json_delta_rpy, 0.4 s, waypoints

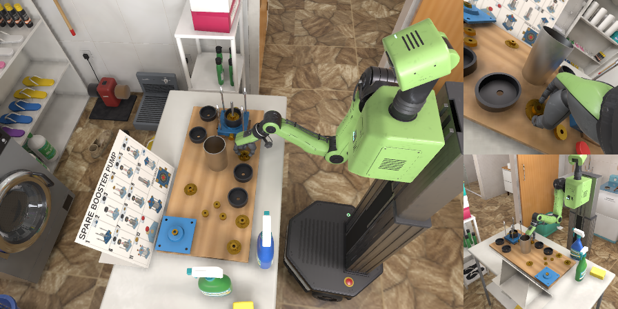R 493 -121 37, 0 7 -100, 100 1 0, 19, tips 15 23 124, 15 70 125, 6 44 74, -10 40 66. Base. Camera 340 591 1169, 15 -52 -84, -98 -18 -7

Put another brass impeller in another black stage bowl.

{"arm": {"position": {"x": -0.2, "y": 0.2, "z": 0.4}, "rotation": {"roll": -0.2, "pitch": -0.1, "yaw": 0.3}, "grip": 0.12, "thumb": {"thumb_x": 0.1, "thumb_y": 6.1, "thumb_z": 0.0}, "index": {"index_x": 0.1, "index_y": -6.5, "index_z": 0.0}, "middle": {"middle_x": 0.0, "middle_y": 0.0, "middle_z": 0.9}, "ring": {"ring_x": 0.0, "ring_y": -0.5, "ring_z": -0.3}}}
